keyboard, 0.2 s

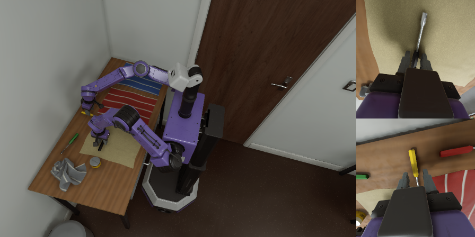R -425 1197 831, -17 99 4, 21 0 98, 38. L -305 1228 628, 0 100 0, 98 0 -20, 30. Base. Camera 1365, 11 82 56, 99 -14 0

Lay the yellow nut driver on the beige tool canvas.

R> f2 L> r18 z4
